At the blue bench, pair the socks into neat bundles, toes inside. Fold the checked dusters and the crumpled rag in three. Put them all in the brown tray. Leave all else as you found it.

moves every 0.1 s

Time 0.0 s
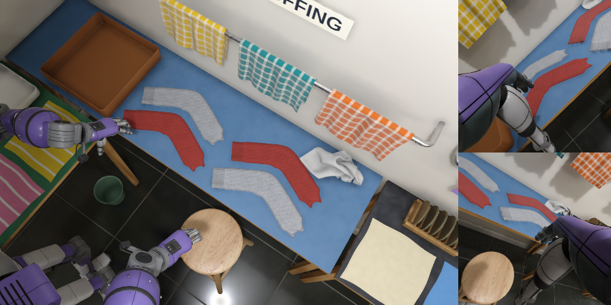C569 R464786283500600500574500567096t515488623i521606624m504606625r487607622e445681218 L407786368500600500426500433096t515512623i521394624m504394625r487393622e321765375

hold
B503500506
B511500520
B522501539
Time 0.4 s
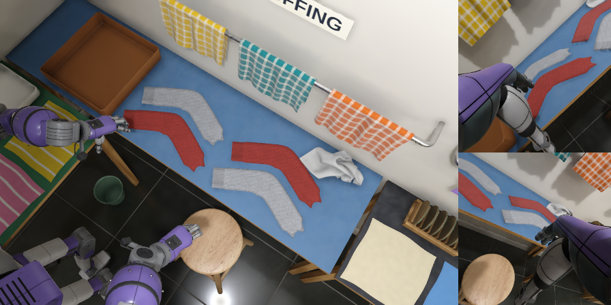C569 R464786288500600500572500569096t515488623i521606624m504606625r487607622e447681221 L404786371500600500428500431096t515512623i521394624m504394625r487393622e320765376

B530501554
B534502562
B533502560
B527501547
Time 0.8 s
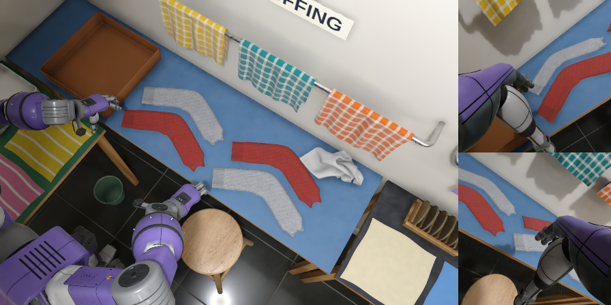C569 R468786316500600500561500579096t515488623i521606624m504606625r487607622e461681248 L397787389500600500439500421096t515512623i521394624m504394625r487393622e311765380

B517500530
hold
hold
hold
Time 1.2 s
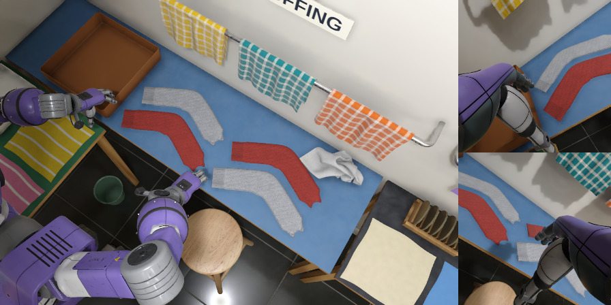C569 R468786326500600500557500582096t515488623i521606624m504606625r487607622e465681258 L393786394500600500443500418096t515512623i521394624m504394625r487393622e308765382

hold
hold
hold
hold
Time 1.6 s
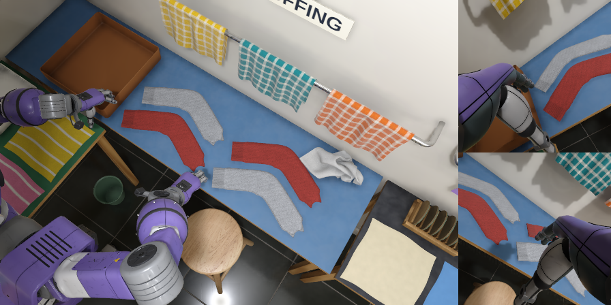C569 R468786326500600500557500582096t515488623i521606624m504606625r487607622e465681257 L393786394500600500443500418096t515512623i521394624m504394625r487393622e308765382

hold
hold
R504499500500501499500
R510496498501503499500
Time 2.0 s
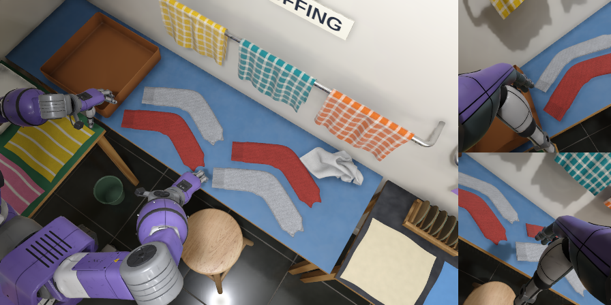C569 R469786326501600500557500582096t515488623i521606624m504606625r487607622e465681257 L393786394500600500443500418096t515512623i521394624m504394625r487393622e308765382

R518493496503505498500
R525490494504507496500e501506478
R532488492505509495500e502509473
R538487489505511495500e501511469
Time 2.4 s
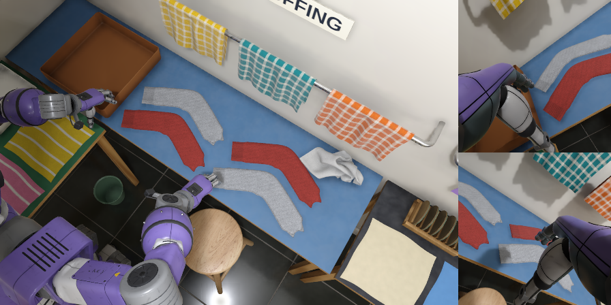C569 R481781323506600506566492575096t515488623i521606624m504606625r487607622e465682250 L393786394500600500443500418096t515512623i521394624m504394625r487393622e308765382

R542486485506513495500e500514465
R543489481506515496500e500520462
R543491478506516496500e501527461
R540497477506515498500e501532464
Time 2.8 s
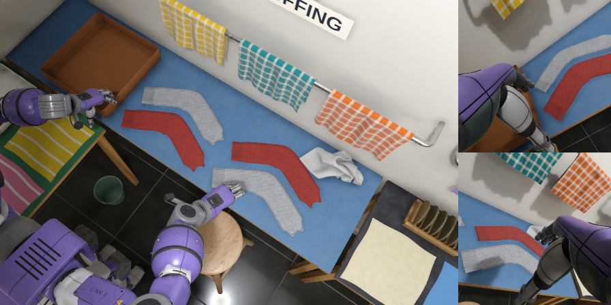C569 R498777315513598512579482559096t515488623i521606624m504606625r487607622e465690235 L393786394500600500443500418096t515512623i521394624m504394625r487393622e308765382

R537502478506515500500e501538466
R532510481506514502500e502545473
R525517487505513504500e503550478
R517523496504510505500e504554486
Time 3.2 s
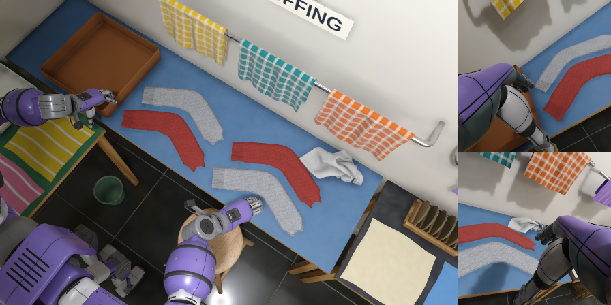C569 R510782309512598518589482541096t515488623i521606624m504606625r487607622e466708223 L393786394500600500443500418096t515512623i521394624m504394625r487393622e308765382

R509526507503507507500e506554498
R501529519502504508500e507555508 Le501501500
R494529530502501509500e508555518
R486525543501496508500e510548530
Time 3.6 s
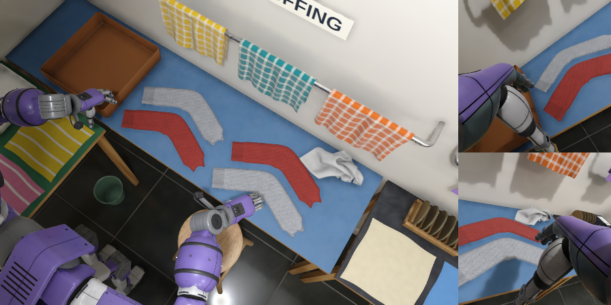C569 R511792316502598521593490536096t515488623i521606624m504606625r487607622e469730225 L393786394500600500443500418096t515512623i521394624m504394625r487393622e308765382

R480522550499493508500e510541538
R476513559499490506500e510533545
R472506562498488505500e509526550
R468499564498486503500e508518554
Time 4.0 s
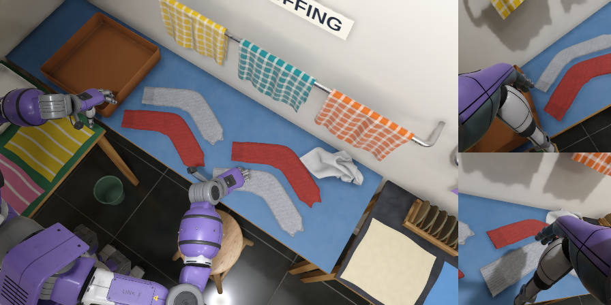C569 R501799339490598518587500548096t515488623i521606624m504606625r487607622e473745243 L393786394500600500443500418096t515512623i521394624m504394625r487393622e308765382

R467492561497485500500e506509554
R467487557496485498500e503501552
R468483552496485497500e501495550
R468481548496485495500e500490548
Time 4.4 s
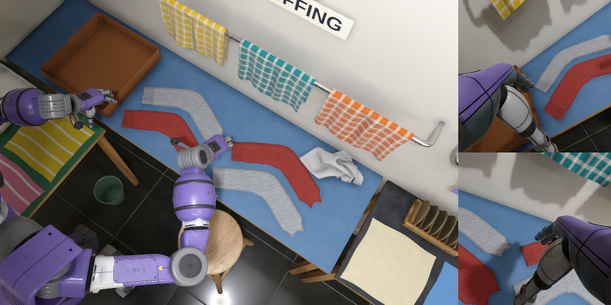C569 R487794362488599510575502566096t515488623i521606624m504606625r487607622e474746265 L393786394500600500443500418096t515512623i521394624m504394625r487393622e308765382

R471481541496486494500e498488542
R475480534496488494500e497486537
R479480528497490495500e496486531
R483484522497492495500e496488525
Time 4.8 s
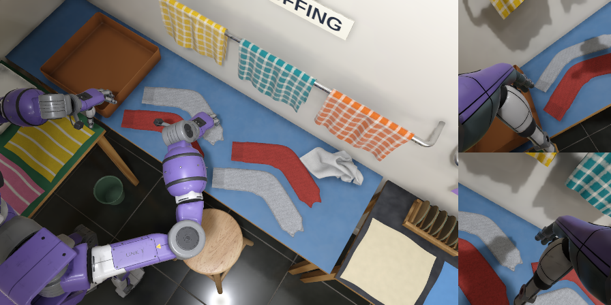C569 R477786377495600503562501578096t515488623i521606624m504606625r487607622e473741281 L393786394500600500443500418096t515512623i521394624m504394625r487393622e308765381

R487487517498494495500e497489519
R491491511498496497500
R495495506499497498500
R498497502
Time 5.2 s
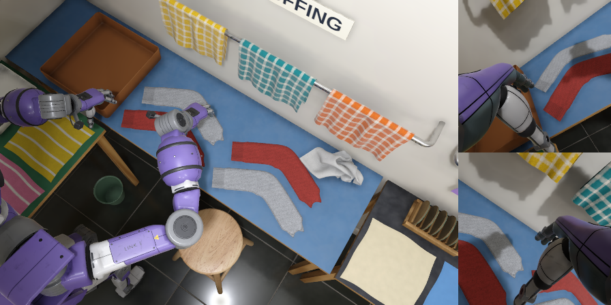C569 R473782382500600500557500582096t515488623i521606624m504606625r487607622e472737287 L393786394500600500443500418096t515512623i521394624m504394625r487393622e308765382

hold
hold
hold
L510498514
L520496527
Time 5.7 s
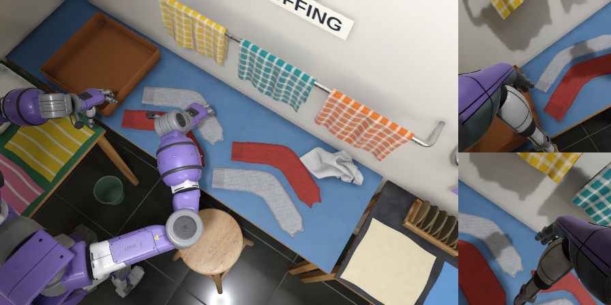C569 R473782382500600500556500583096t515488623i521606624m504606625r487607622e472737287 L393786395500600500443500418096t515512623i521394624m504394625r487393622e310765382

L526494534
L526494534
L525494534
R500500500 L525494534
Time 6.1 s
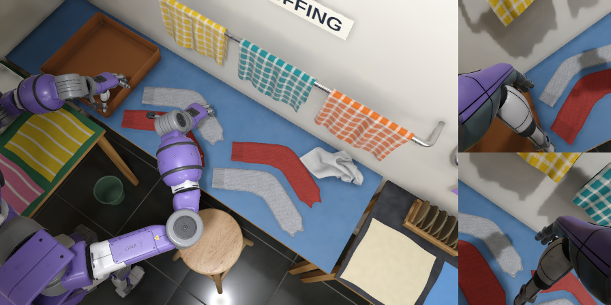C569 R473782382500600500556500583096t515488623i521606624m504606625r487607622e472737287 L405784410499600499443499418096t515512623i521394624m504394625r487393622e320762384

L526494534e526487506
L525495532e525486505
L516496521
L506499508
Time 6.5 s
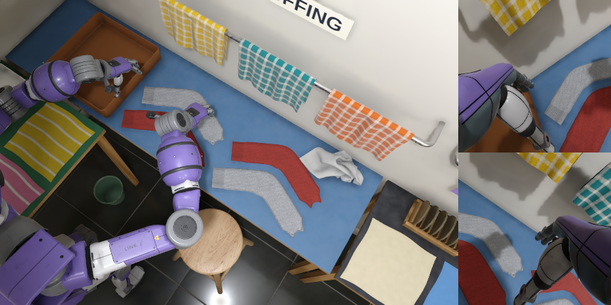C569 R473782382500600500556500583096t515488623i521606624m504606625r487607622e472737287 L414782422500600499443499418096t515512623i521394624m504394625r487393622e330757386

L500500501
hold
hold
R500499500
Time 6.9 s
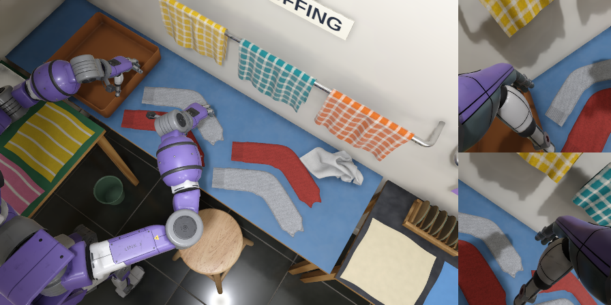C569 R473782382500600500556500583096t515488623i521606624m504606625r487607622e472737287 L414782422500600500443500418096t515512623i521394624m504394625r487393622e330757386

L500499500
Re502503500 Le501504502
Re503506501 Le502506504
R500500500e504508501 Le502509505
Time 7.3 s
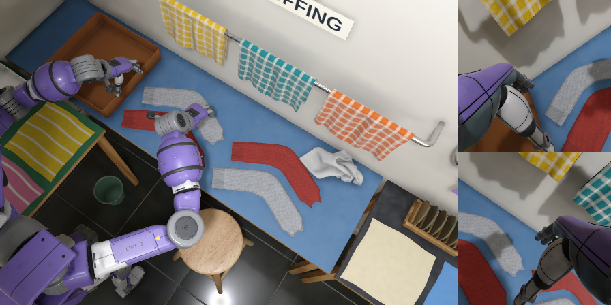C569 R473782382500600500556500583096t515488623i521606624m504606625r487607622e473739287 L414782422500600500443500418096t515512623i521394624m504394625r487393622e330759387

Re504506501 Le503507505
R500499500e504508502 L500499500e503509505
Re504509502 Le504509506
Re504511502 Le504511506
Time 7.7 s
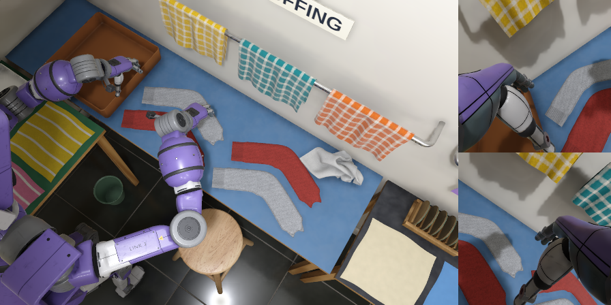C569 R473781382500600500556500583096t515488623i521606624m504606625r487607622e474742288 L414782422500600500443500418096t515512623i521394624m504394625r487393622e331762389

Re504512503 Le505511506
Re504512503 Le505512507
Re504513503 Le506512507
Re503514504 L500499500e506513507
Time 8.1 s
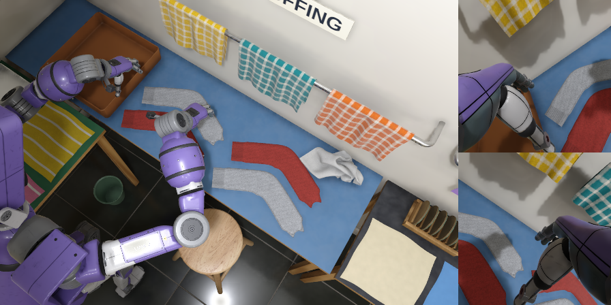C569 R473782382500600500556500583096t515488623i521606624m504606625r487607622e476747289 L414781422500600500443500418096t515512623i521394624m504394625r487393622e333767392

Re503513504 Le507512506
Re503514504 Le507512506
Re502513504 Le507511506
Re502513505 Le507511505
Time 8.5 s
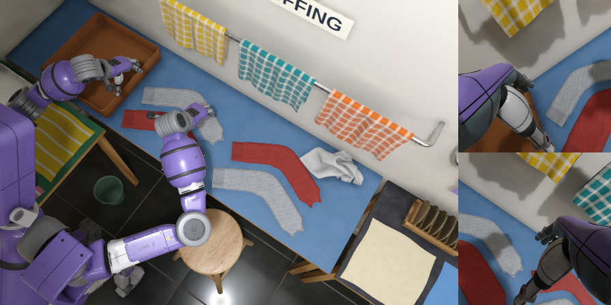C569 R473781382500600500556500583096t515488623i521606624m504606625r487607622e477753291 L414781422500600500443500418096t515512623i521394624m504394625r487393622e336772394

Re502512505 Le507510505
Re502512505 Le507510505
Re501512505 Le507510505
Re501512505 L500500500e507510505
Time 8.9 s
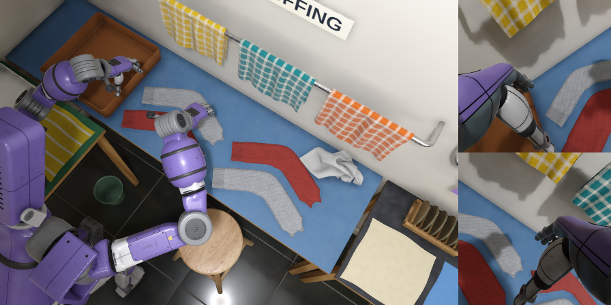C569 R473781382500600500556500583096t515488623i521606624m504606625r487607622e478758293 L414781422500600500443500418096t515512623i521394624m504394625r487393622e339776396

Re501512505 Le507510505
Re501512506 Le507509505
Re501513506 Le508509504
Re501512506 Le507509504
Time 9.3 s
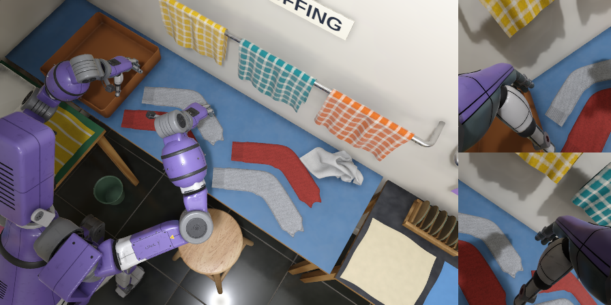C569 R473781382500600500556500583096t515488623i521606624m504606625r487607622e478763295 L414781422500600500443500418096t515512623i521394624m504394625r487393622e342780398

Re501511506 Le507508504
Re501511506 Le507508504
Re501511506 L500501500e507508504
R500501500e501511506 Le507508504
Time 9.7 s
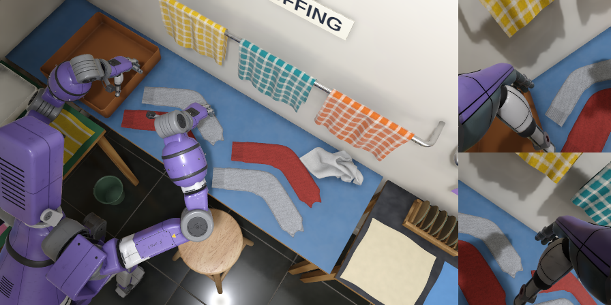C569 R473781382500600500556500583096t515488623i521606624m504606625r487607622e479768298 L414782422500600500443500418096t515512623i521394624m504394625r487393622e345784400

Re501511506 Le508508504
Re500509506 Le507506503
Re500508505 Le505505503
Re500506504 Le502502503
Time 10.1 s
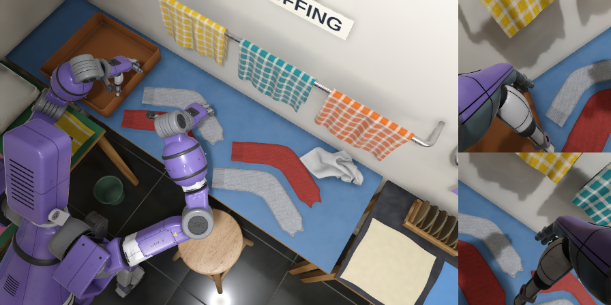C569 R473781382500600500556500583096t515488623i521606624m504606625r487607622e479772300 L414781422500600500443500418096t515512623i521394624m504394625r487393622e348786401

Re500506504 L500502500e501502503
Le501501502
R500501500
R500502500e500503501 Le499500502
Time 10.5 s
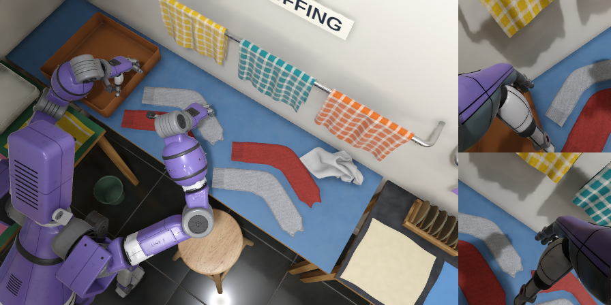C569 R473781382500600500556500583096t515488623i521606624m504606625r487607622e479773301 L414781422500600500443500418096t515512623i521394624m504394625r487393622e348787402

hold
hold
hold
hold
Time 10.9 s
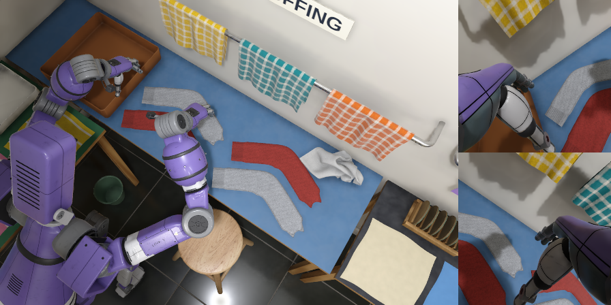C569 R473782382500600500556500583096t515488623i521606624m504606625r487607622e479774301 L414781422500600500443500418096t515512623i521394624m504394625r487393622e348787403

hold
R503505505500496500500t500501501i500499501m500498500r500498500 L502505505500504500500t500499500i500501500m500502500r500502500e495500501
R506509509500491500500t500507501i500493501m500493500r500493500 L505510509500509500500t500493501i500507501m500507500r500507500e487498503
R509515513500486500500t500511501i500488501m500488500r500488500 L507516513500514500500t500489501i500512501m500512500r500512500e485501503
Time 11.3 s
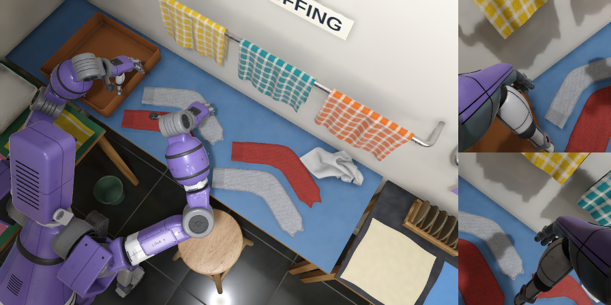C569 R474784384500600500549500587094t515492624i521601625m504602625r488602622e479775301 L415784425500600500437500423094t515508624i521399625m504398625r488398622e346786403

R512520515500483500500t500515501i500486501m500488500r500488500 L508520516500517500500t500485501i500514501m500512500r500512500e485504503
R512523516500481501500t500513500i500488500m500488500r500488500 L508523517500519500500t500487500i500512500m500512500r500512500e488509502
R512525516500481501500t500512500i500489500m500488500r500488500 L508525516500520499500t500488500i500511500m500512500r500512500
R510525515501481500500t500513500i500489500m500488500r500488500 L508526514500520499500t500487500i500511500m500512500r500512500
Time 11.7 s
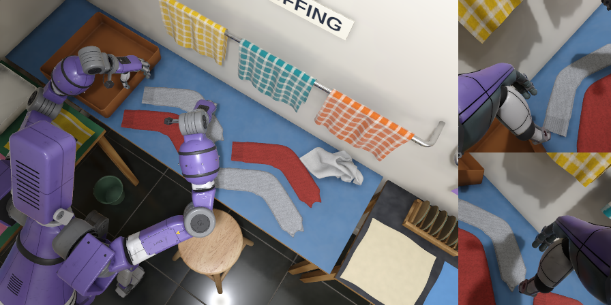C569 R479793391500600499524501597062t515508624i521585626m504586625r488586622e479780302 L419794431500600500418500443062t515492624i521415625m504414625r488414622e341789404

R509527513501481500500t500506500i500490500m500488500r500489500 L507527513500519500500t500494500i500510500m500512500r500511500
R509529512500481500500t500504500i500495500m500495500r500495500 L506528513500519500500t500496500i500505500m500505500r500505500
R509530512500480500500t500503500i500497500m500496500r500496500 L506529512500519499500t500497500i500503500m500504500r500504500
R508530511500481500500 L505530510500519499500
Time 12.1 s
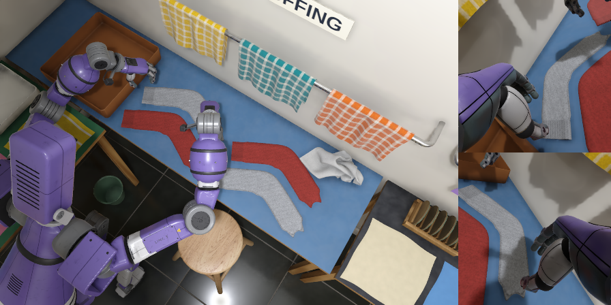C569 R482804395500600499500501600049t515514624i521578626m504578625r488578622e478787305 L421804436500600500407500464049t515486624i521422626m504422625r488421622e341795404

R507531510500481500500t500501500i500498500 L504531509500519500500t500499500i500502500
R506533508500482500500t500508499i500494499m500497499 L504533508500518500500t500492499i500506499m500503499
R505534508501482500500t500501500i500499500m500499500 L504535507500516500500t500499500i500501500m500501500
R504533506501485500500i500501500 L503533506500514500500i500499500
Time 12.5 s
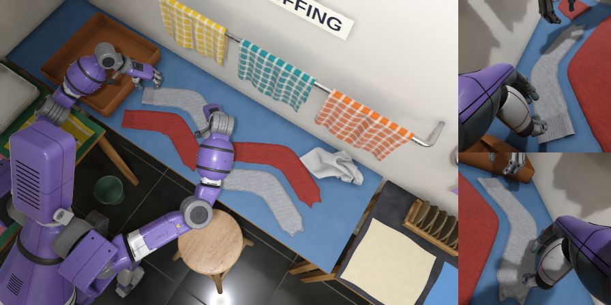C569 R485819399499600500471500596041t515519624i521574625m504575625r488577622e476792310 L423819439500600500400500491040t515481624i521426625m504425625r488423622e343800402

R504531505500487500500 L501531505500513500500m500499500
R503527504500489499500t500499500m500501500 L501526503500511500500t500501500m500499500
R501520503500491499500 L501520502501507500500
R501511501 L501511501501504500500
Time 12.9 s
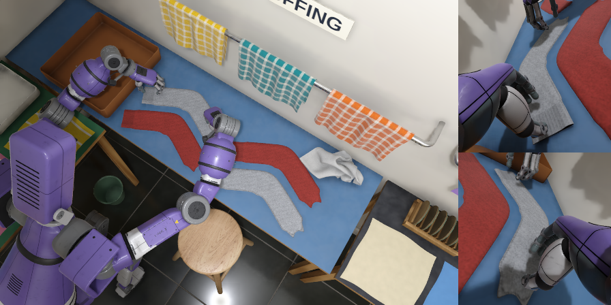C569 R486828401500600500458500591044t515517624i521576625m504576625r488577622e473796314 L424828440500600500400500505044t515483624i521424625m504424625r488423622e346803401

hold
R500500500500500500500 L500500500
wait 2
R500501500 L500501500
R500502500 L500502500
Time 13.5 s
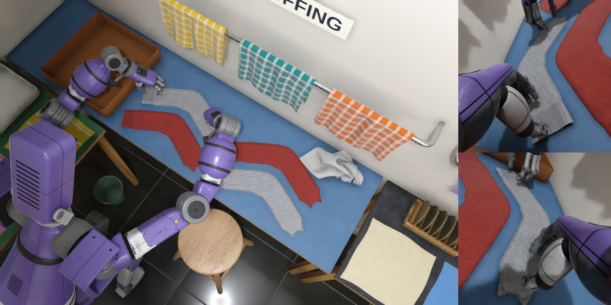C569 R486829401500600500457500590044t515517624i521576625m504577625r488577622e472796314 L424829441500600500400500506044t515483624i521424625m504424625r488423622e346804401

R500503500 L500503500
R500504500 L500504500
R500504500 L500504500
R500503500 L499503500
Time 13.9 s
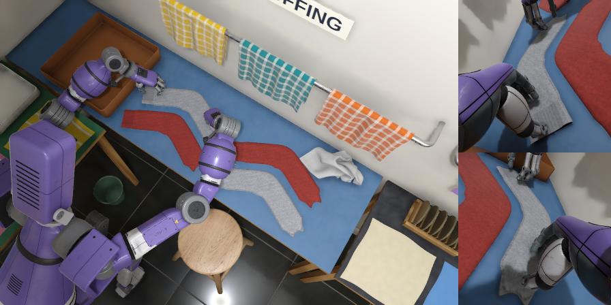C569 R486830401500600500457500590044t515517624i521576625m504577625r488577622e472797314 L424830441500600500400500506044t515483624i521424625m504424625r488423622e346804401

R500502500 L499503500
R500503500 L500503500
R500503500 L500503500
R500503500 L500503500
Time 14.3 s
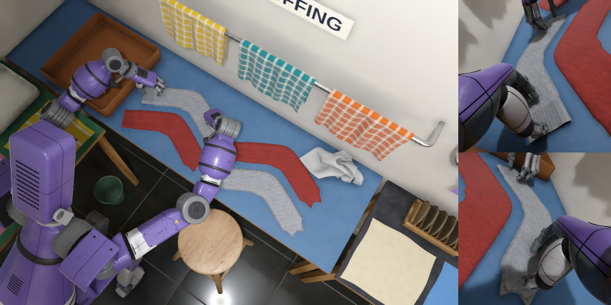C569 R486832401500600500457500590044t515517624i521576625m504577625r488577622e472797314 L423832441500600500400500506044t515483624i521424625m504424625r488423622e345805401

R500503500 L500503500
R500503500 L500503500
hold
hold
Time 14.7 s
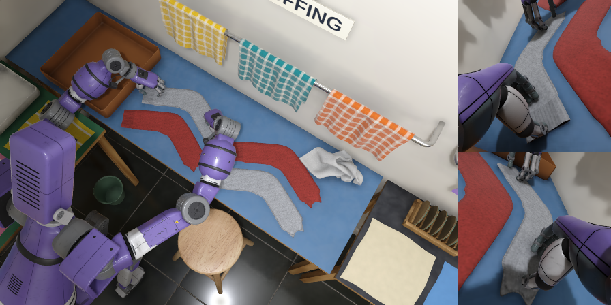C569 R486833401500600500457500590044t515517624i521576625m504577625r488577622e472798314 L423833441500600500400500506044t515483624i521424625m504424625r488423622e345806401

hold
R500501500 L500501500
R500502500 L500502500
R500503500 L500503500
R500503500 L500503500
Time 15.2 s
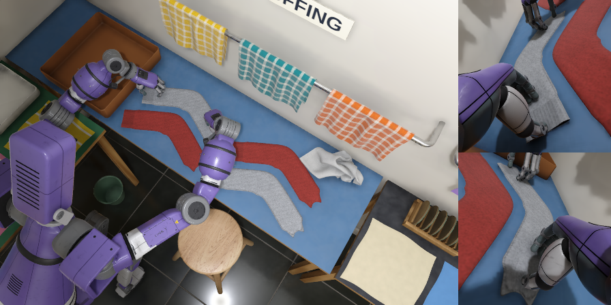C569 R486833401500600500457500590044t515517624i521576625m504577625r488577622e472798314 L423833441500600500400500506044t515483624i521424625m504424625r488423622e345806401

R500503500 L500504500
R500504500
hold
Ri500501500 L500504500i500499500
hold
hold
R500504500
hold
hold
Rm500500501 Lm500500501
hold
hold
Ri501502500
Lm500499500
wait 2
Rt500505500i500496500m500495500r500495500 Lt500495500i500504500m500505500r500505500
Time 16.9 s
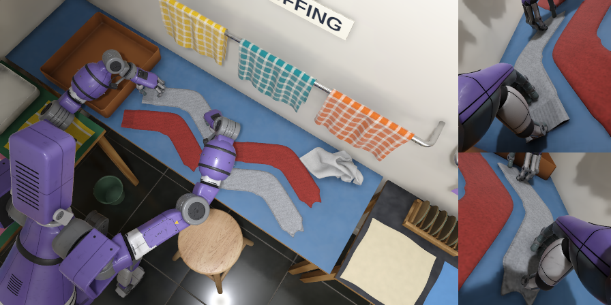C569 R486833401500600500457500590044t515517624i522577625m504576625r488577622e472799314 L423833440500600501400500506044t515483624i521424625m504424625r488423622e345806401

hold
Ri499495500m500495500r500495500 Li500504500m500505500r500505500
Rt500504500i499496500m500495500r500495500 L500505501t500496500i500504500m500505500r500505500
Rt500504500i500496500m500495500r500495500 Lt500496500i500504500m500505500r500505500
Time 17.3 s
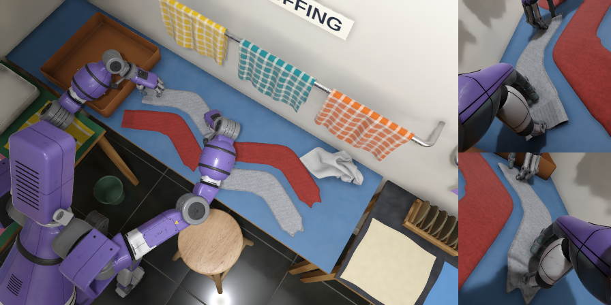C569 R486833401500600500457500590036t515521624i521572625m504572625r488572622e472799314 L423833440500600501400500506037t515480624i521427625m504428625r488428622e345806401

Rt500504500i500496500m500495500r500495500 L500504500t500496500i500505500m500505500r500505500
Rt500504500i500496500m500495500r500495500 L500504500t500495500i500505500m500505500r500505500
Rt500505500i500496500m500495500r500495500 Li500505500m500505500r500505500
Rt500505500i500496500m500495500r500495500 Lt501495500i500505500m500505500r500505500
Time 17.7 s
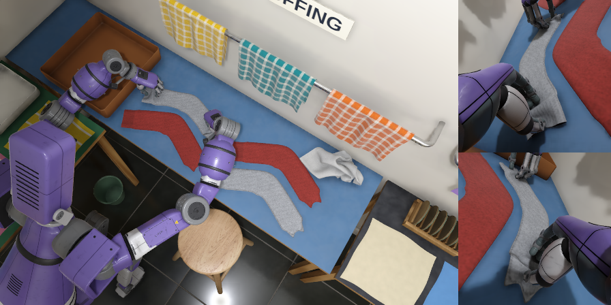C569 R486833401500600500457500590028t515524624i521568625m504566625r488565622e472799314 L424833440500600501400500506028t514476624i521433625m504434625r488435622e345806401

Rt501505500i500496500m500495500r500495500 Lt501495500i500505500m500505500r500505500
Rt501505500i500496500m500495500r500495500 Lt500495500i500505500m500506500r500505500
Rt501505500i500496500m500495500r500495500 Lt500495500i500505500m500506500r500505500
Rt501505500i500495500m500494500r500495500 Lt500495500i500506500m500506500r500505500
